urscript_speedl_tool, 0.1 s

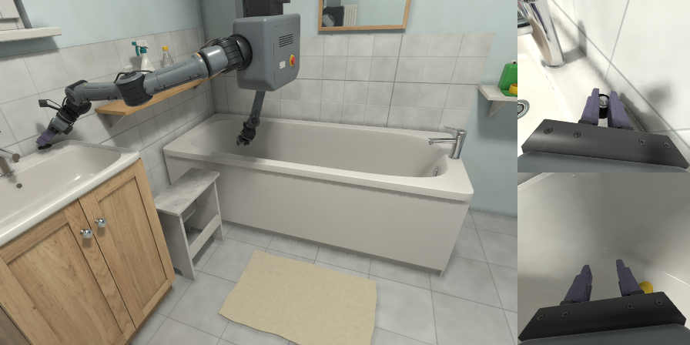R -161 803 1816, -31 60 74, 92 0 39, 45. L -888 419 1062, -74 57 -35, -44 0 90, 19. Base. Camera 1309, -3 50 87, 100 5 0

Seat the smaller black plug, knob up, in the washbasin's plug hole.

speedl(in_tool([0.000, 0.000, 0.000, 0.00, 0.00, 0.00]), a=5) # right
rq_move(133) # right
speedl(in_tool([0.029, -0.002, -0.032, 0.00, 0.00, 0.00]), a=5) # left
rq_move(255) # left
set_base([0.000, 0.000, 0.00])
